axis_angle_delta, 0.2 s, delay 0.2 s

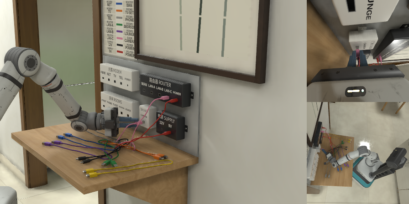R 582 403 73, 100 -7 1, -1 0 100, 10. Base. Camera 754 -1305 564, -6 97 -23, 100 6 0

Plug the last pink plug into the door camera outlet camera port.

position: 0.7 0.6 0.0; gripper: 0.0
base: 0.0 0.0 0.0
